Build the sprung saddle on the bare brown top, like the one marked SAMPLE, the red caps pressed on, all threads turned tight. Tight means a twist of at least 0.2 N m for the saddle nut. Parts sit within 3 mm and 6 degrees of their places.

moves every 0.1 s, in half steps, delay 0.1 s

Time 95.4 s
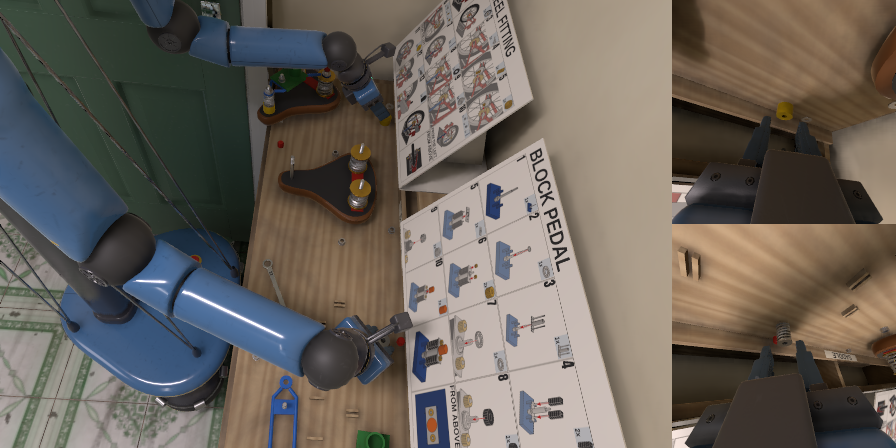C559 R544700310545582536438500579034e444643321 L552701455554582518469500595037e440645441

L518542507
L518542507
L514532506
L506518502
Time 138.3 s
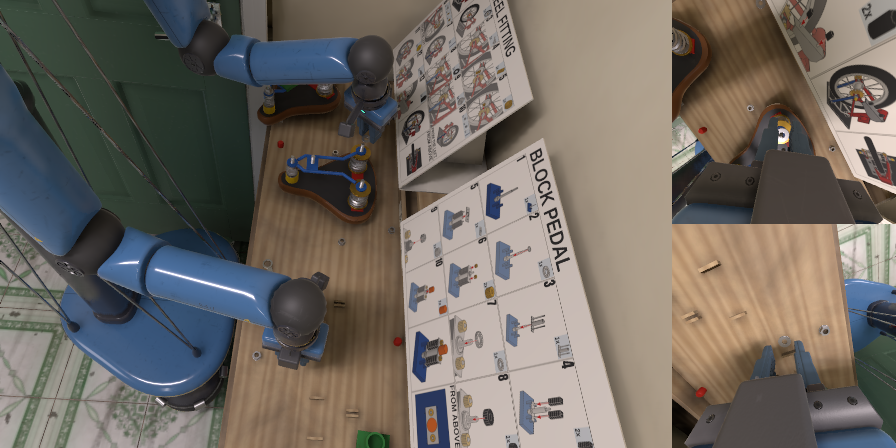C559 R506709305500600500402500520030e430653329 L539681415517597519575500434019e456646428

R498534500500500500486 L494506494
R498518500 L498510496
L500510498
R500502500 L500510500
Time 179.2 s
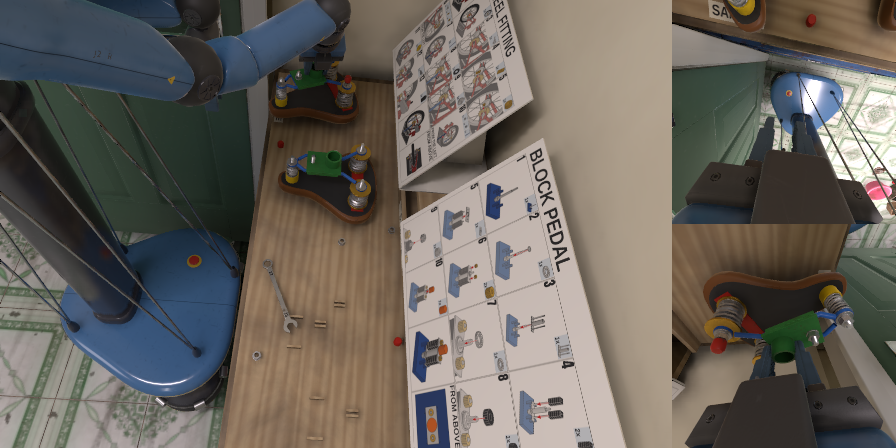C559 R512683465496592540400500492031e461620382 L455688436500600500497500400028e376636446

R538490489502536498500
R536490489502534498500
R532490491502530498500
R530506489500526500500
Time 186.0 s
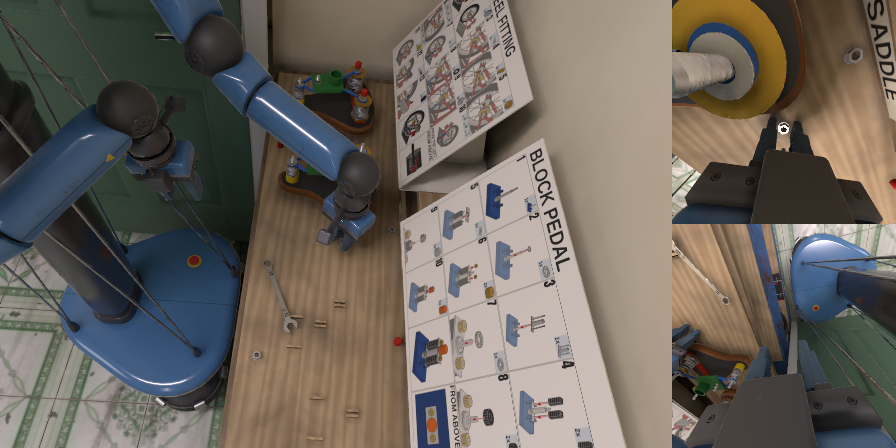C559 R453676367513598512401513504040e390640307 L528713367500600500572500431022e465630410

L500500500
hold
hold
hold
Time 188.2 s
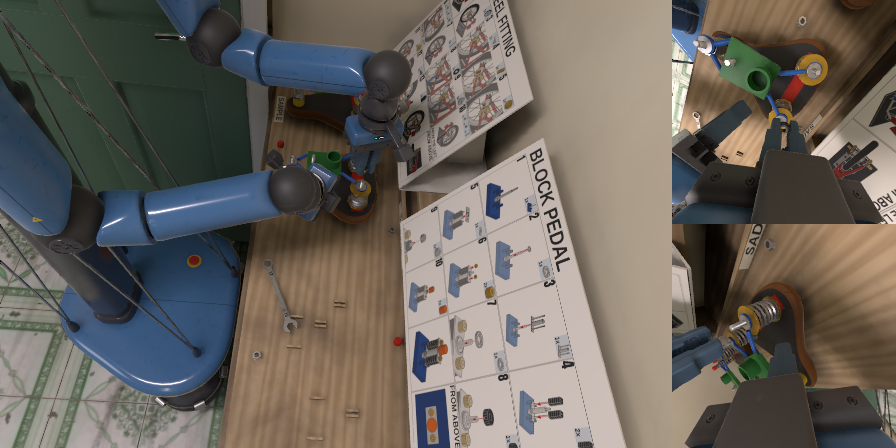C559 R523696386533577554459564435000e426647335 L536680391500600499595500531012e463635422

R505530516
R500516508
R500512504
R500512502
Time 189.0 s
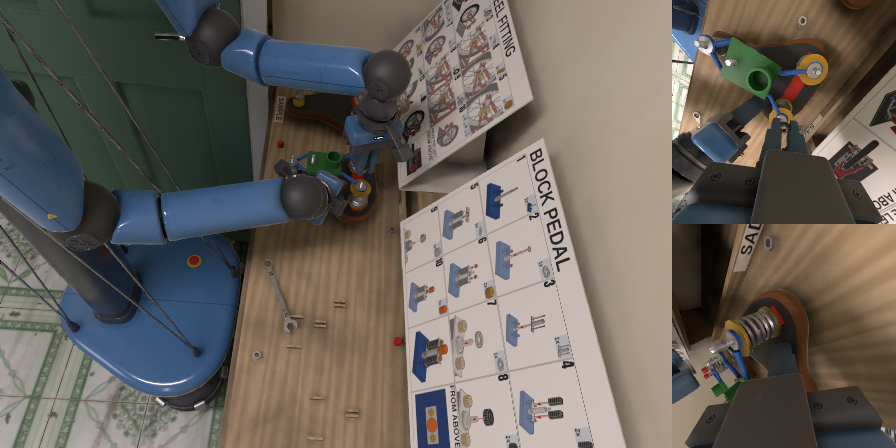C559 R524703389534576555460565435000e428647336 L535679391500600499595500531012e463635422

L503516480500506500500
L503514482500506500500
L502510492500502500500
L500510498
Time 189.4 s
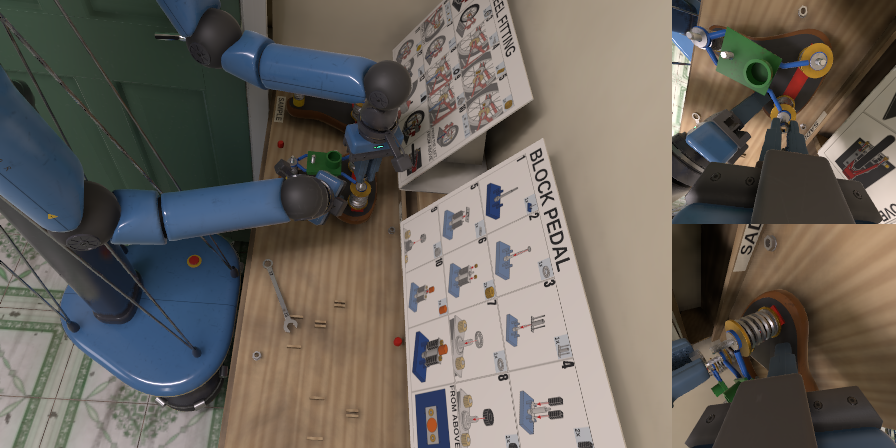C559 R524703389534576555460565435000e428647336 L536682388500600499596500528012e464634421

R498506500 L500512500
L500512500
L500510500
hold
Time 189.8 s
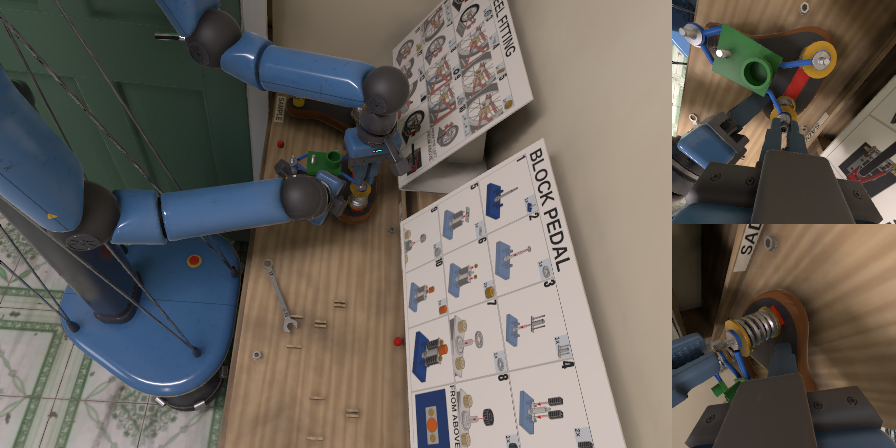C559 R524703389534576555460565435000e428647336 L536685387500600499596500528012e463635421

hold
hold
L500512500
L502520500500508500500
L500516500500548500500
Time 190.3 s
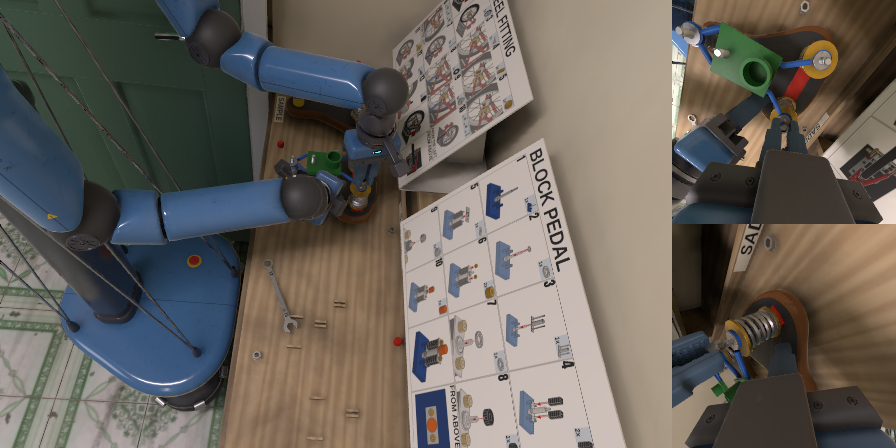C559 R524703389534576555460565435000e428647336 L535687387500600499596500527012e463635421

L500504500500592500500
L500502500500610500500
L500502500500614500500
L500502500500614500500
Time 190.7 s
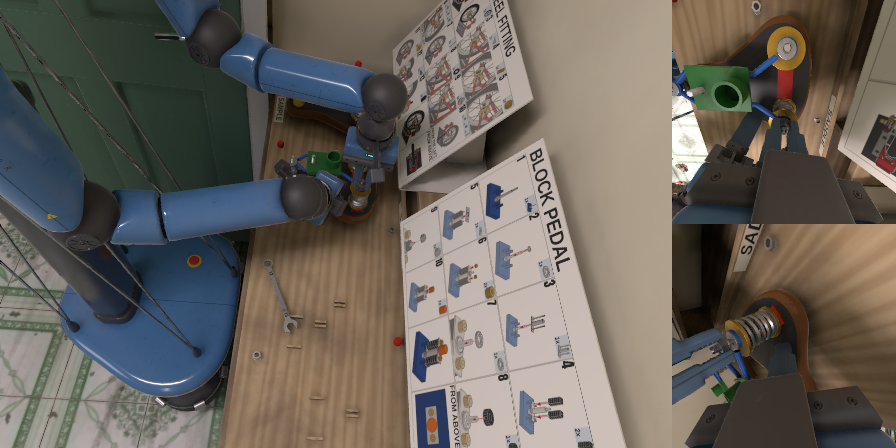C559 R524703389534576555460565435000e428647336 L536688387500600500592500462012e463635421

L500502500500614500500
L500502500500614498500
L500502500500614498500
L500502500500614500500
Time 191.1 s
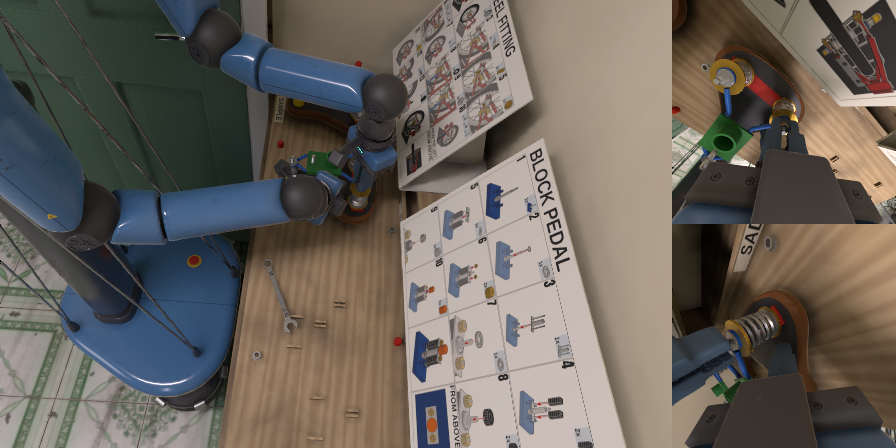C559 R524703389534576555460565435000e428647336 L536688387501600499531499405012e463635421

L500502500502614500500
L500502500502614500500
L500502500500614500500
L500502500500616500500
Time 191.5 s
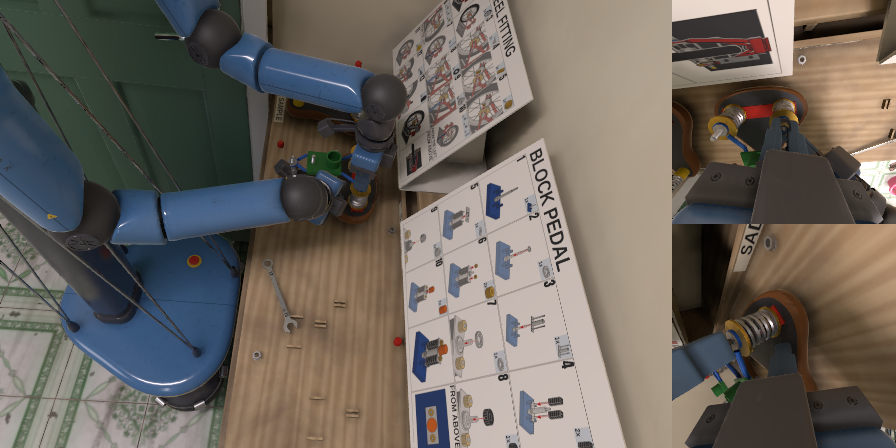C559 R524703389534576555460565435000e428647336 L536688387500600500448500415012e463635421

L500502500500614500500
L500502500500614500500
L500502500500614498500
L500502500500614498500
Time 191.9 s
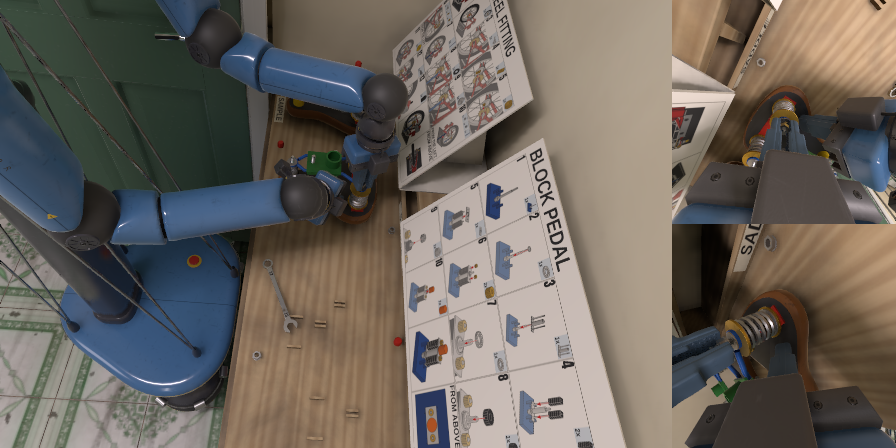C559 R524703389534576555460565435000e428647336 L536688387500600499401500484012e463635421

L500502500502614500500
L500502500502616500500
L500502500500616498500
L500502500500614498500
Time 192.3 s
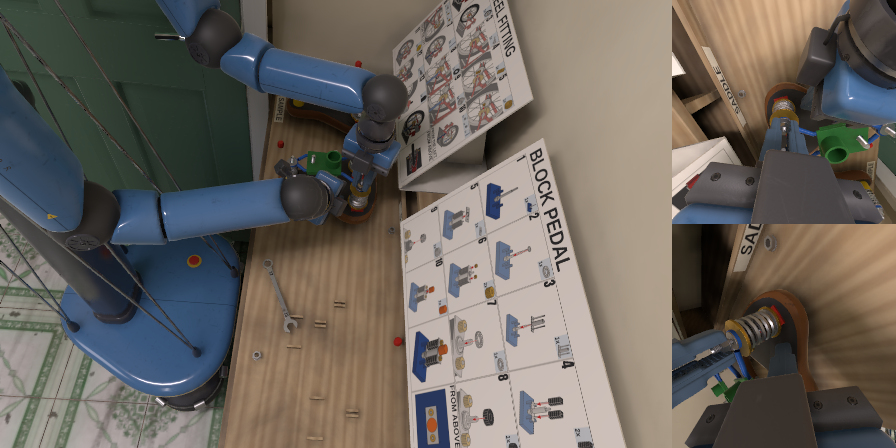C559 R524703389534576555460565435000e428647336 L536688387500600500424500565012e463635421

L500502500500614500500
L500502500500614500500
L500502500500606500510
L500502500500566500506
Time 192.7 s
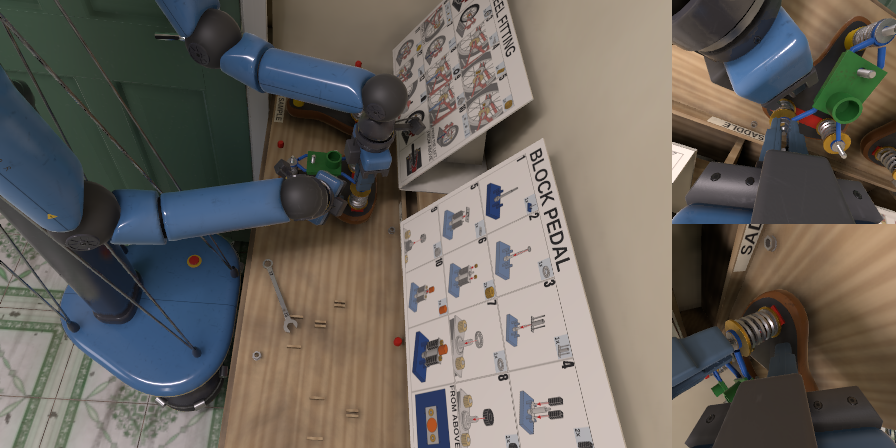C559 R524703389534576555460565435000e428647336 L536688387500600500499500600012e463635421

L500502500500524500500
hold
hold
hold
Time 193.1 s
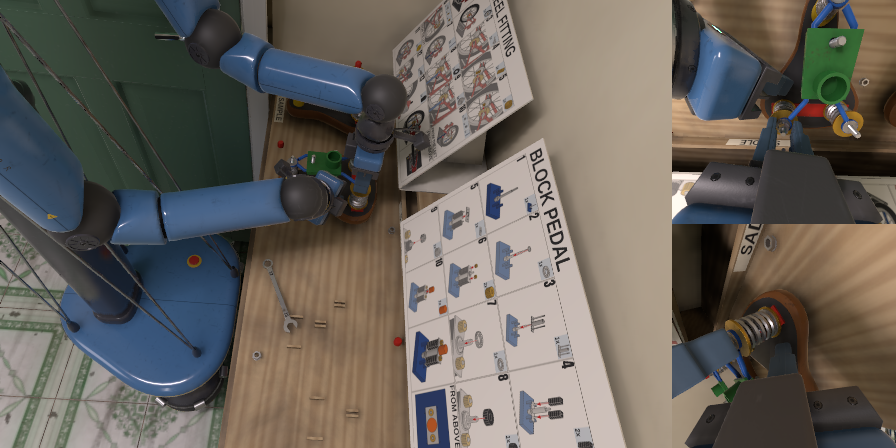C559 R524703389534576555460565435000e428647336 L535688387500600500519500598019e463635421

hold
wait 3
L502498500
hold
hold
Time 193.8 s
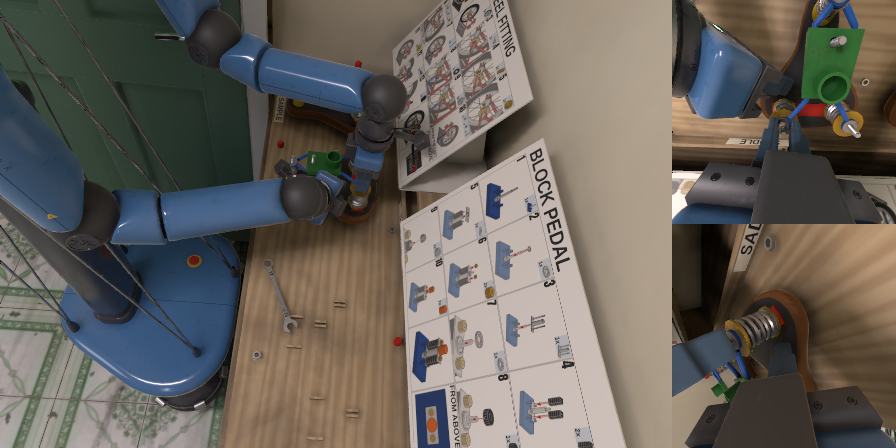C559 R524703389534576555460565435000e428647336 L536688387500600500519500598018e463635421

hold
L502500502500450500500
L502500502500400500500
L500500500500384500500
L500500500500382500500
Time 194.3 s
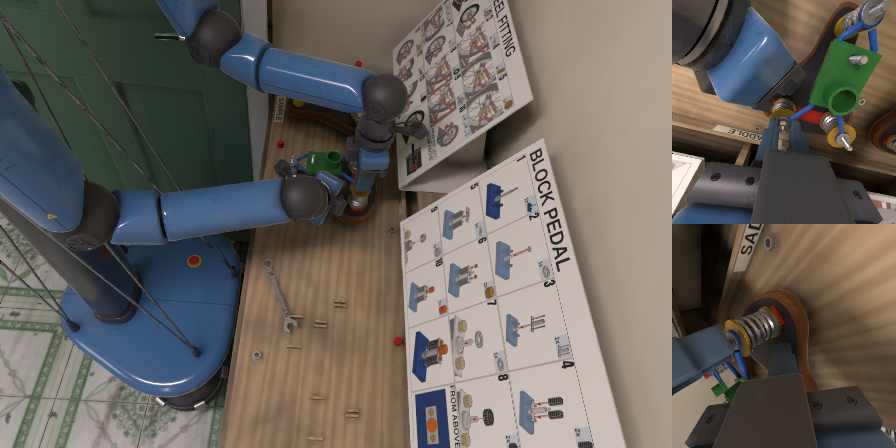C559 R524703389534576555460565435000e428647336 L536688388500600500472500596018e463635421

L500500500498382500500
L500500500498382500500
L500500500500382502500
L502500500500382502500
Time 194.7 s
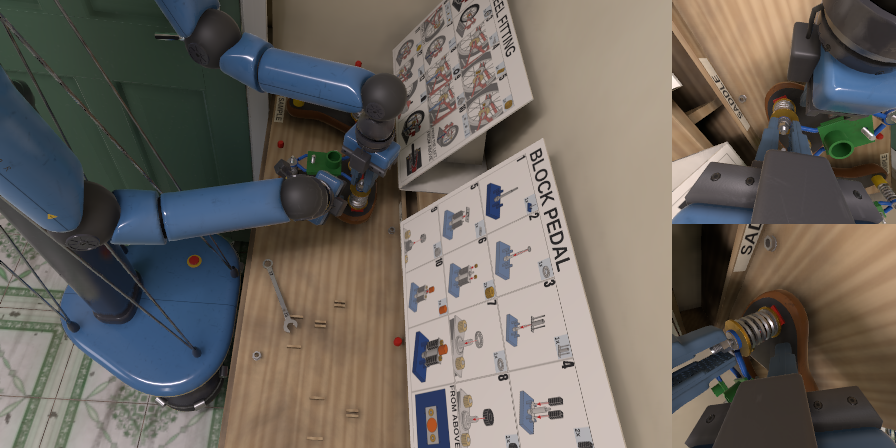C559 R524703389534576555460565435000e428647336 L536688388501600499408501538018e463635421

L502500500500382500500
L500500500500382500500
L500500500500382500500
L500500500500382500500
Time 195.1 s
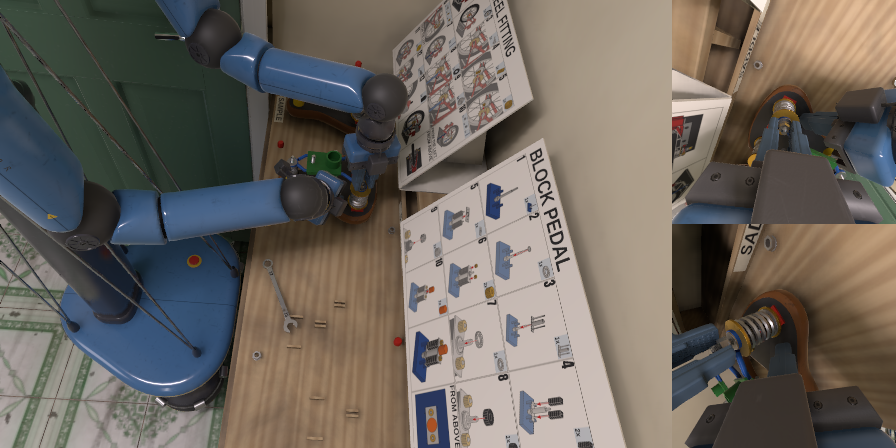C559 R524703389534576555460565435000e428647336 L536688388500600500412500452018e463635421

L500500500498382500500
L500500500498382500500
L502500500500382500500
L502500500500382502500
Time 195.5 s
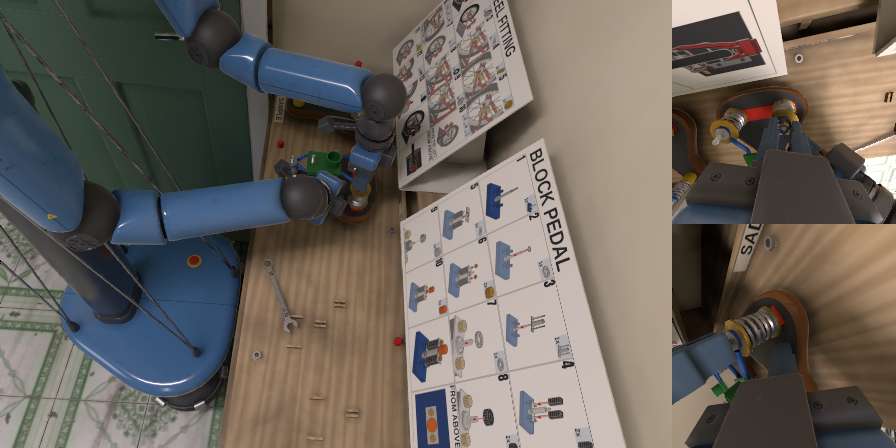C559 R524703389534576555460565435000e428647336 L536688388501600500482500402018e463635421

L500500500498382500500
L500500500498382500500
L500500500500382500500
L502500500500382500500
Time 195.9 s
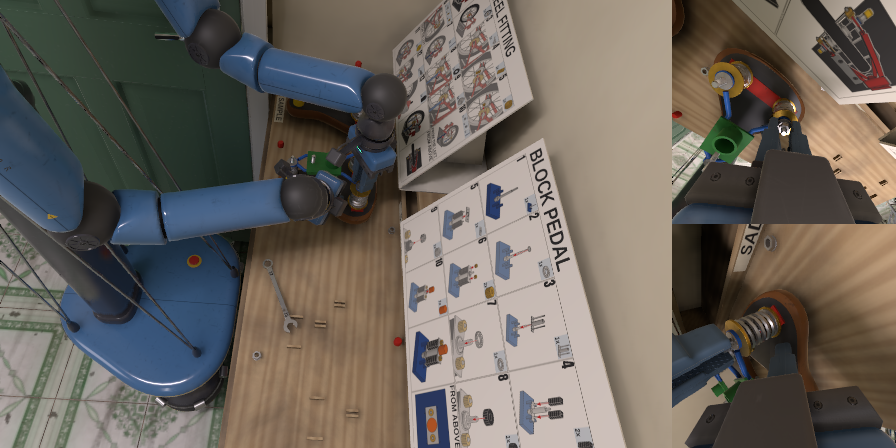C559 R524703389534576555460565435000e428647336 L536688388501600499565499424018e463635421

L500500500498382500500
L500500500498382500500
L500500500500382502500
L502500500500382502500
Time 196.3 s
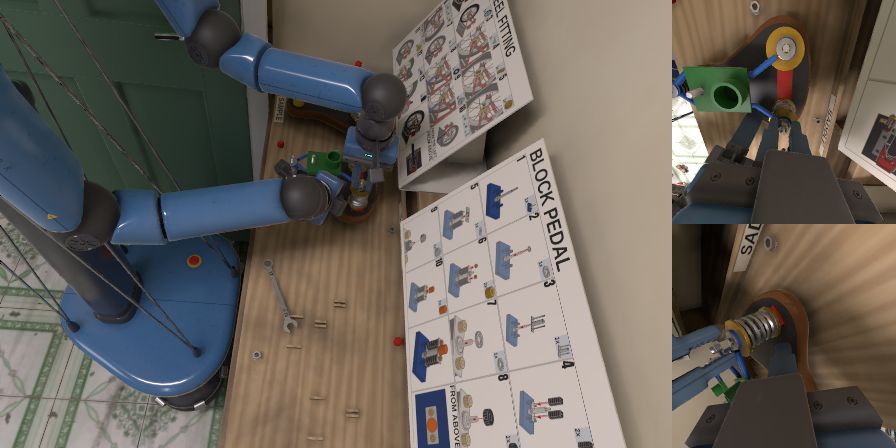C559 R524703389534576555460565435000e428647336 L536688388501600500600499503018e463635421

L502500500500382500500
L500500500500390500489
L500500500500432500500
L500500500500476500500
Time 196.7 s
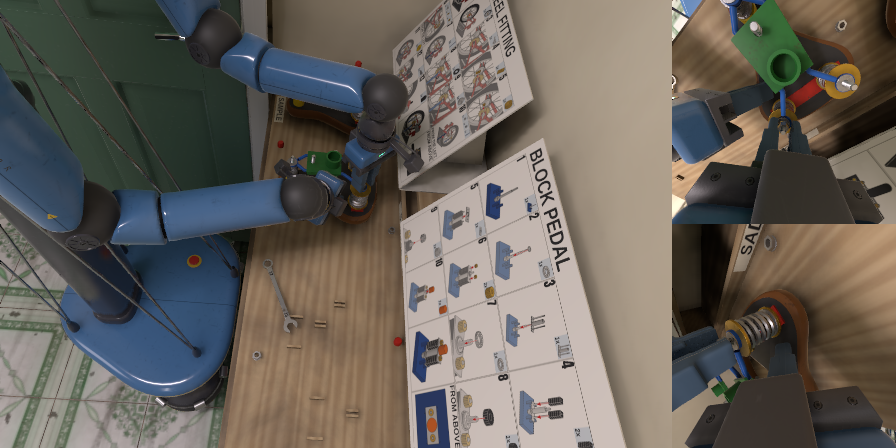C559 R524703389534576555460565435000e428647336 L536688387500600500566500575018e463635421

hold
hold
hold
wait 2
L500500502500550500500
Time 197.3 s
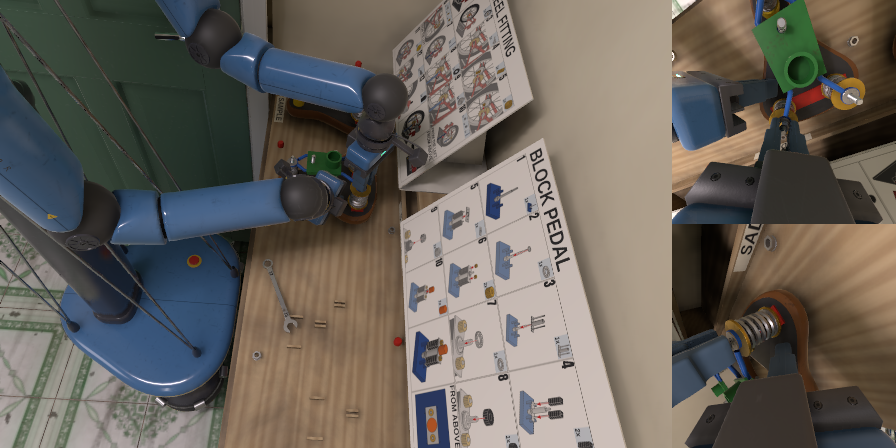C559 R524703389534576555460565435000e428647336 L536688387500600500562500578014e463635421

L500500502500598500500
L502500502500616500500
L502500502500618500500
L502500502500618498500
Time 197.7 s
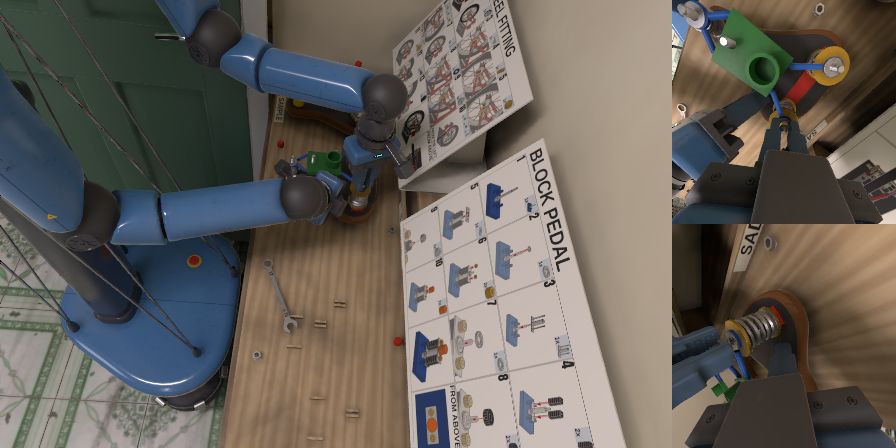C559 R524703389534576555460565435000e428647336 L536688387500600499598500520014e463635421

L502500502500618498500
L502500502502618500500
L502500502502618500500
L502500502500618498500
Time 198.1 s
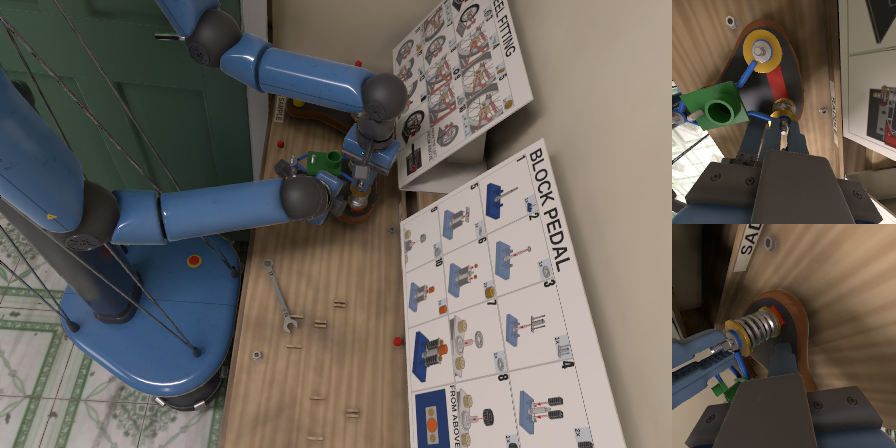C559 R524703389534576555460565435000e428647336 L536688387500600500577500436014e463635421

L502500502500618498500
L502500502500618500500
L502500502500618500500
L502500500500618498500
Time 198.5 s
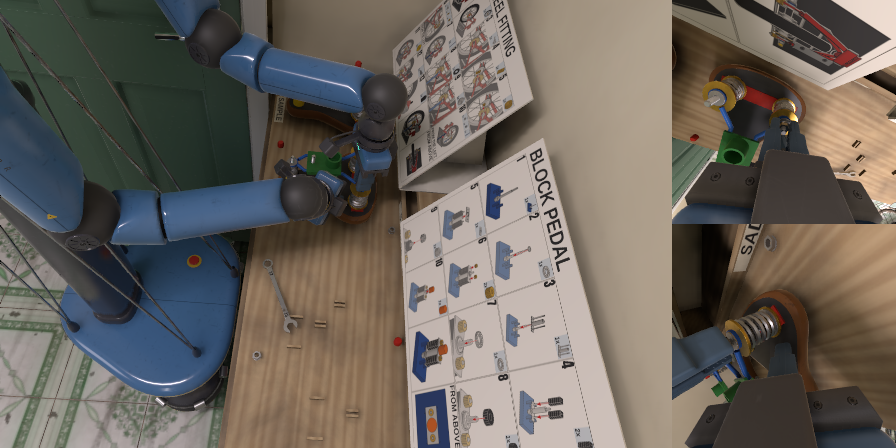C559 R524703389534576555460565435000e428647336 L536688387500600499499499400014e463635421

L502500500500618498500
L502500500500618498500
L502500500500618500500
L502500500502618500500
